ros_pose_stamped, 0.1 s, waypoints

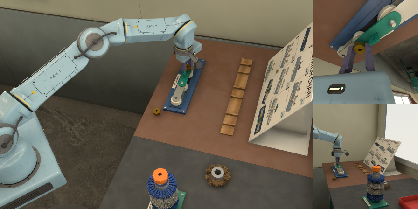R 765 69 68, 0 0 -100, -97 -23 0, 26. Base. Camera 245 -833 1056, 26 61 -75, 87 -49 -10
pose: {position: {x: 0.7655, y: 0.0687, z: 0.0681}, orientation: {x: -0.785, y: 0.620, z: 0.000, w: 0.002}}
gripper: {position: 0.0264}
base: {forward: 0.0000, left: 0.0000, turn_left: 0.000}

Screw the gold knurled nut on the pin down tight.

pose: {position: {x: 0.7662, y: 0.0761, z: 0.0680}, orientation: {x: -0.568, y: 0.823, z: 0.000, w: 0.002}}
gripper: {position: 0.0004}
base: {forward: -0.0002, left: -0.0002, turn_left: 0.000}
